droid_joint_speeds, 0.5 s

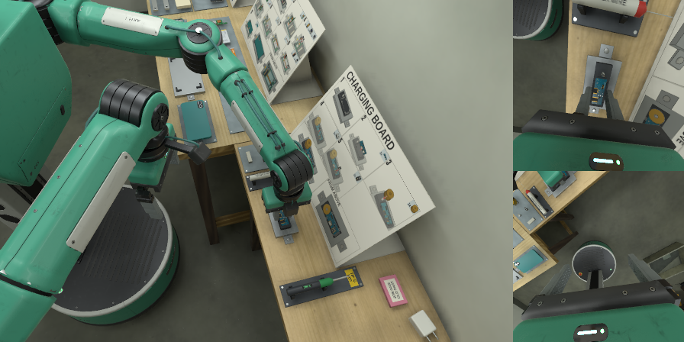R joints 109 41 -87 115 -71 97 -104, 480 -145 296, 0 0 -100, 0 -100 0, 110. L joints 88 -1 -104 50 98 -78 -17, 715 -44 37, -1 0 -100, 92 38 -1, 27. Torso joints 589. Base. Camera 689 -462 876, -6 54 -84, 99 13 2

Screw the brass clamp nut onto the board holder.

[0.00, -0.01, 0.00, 0.00, 0.00, 0.00, 0.00, 0.00, 0.17, 0.31, -0.01, 0.40, 0.06, -0.03, 0.69, 0.69, -0.001, 0.000, 0.000, 0.000]
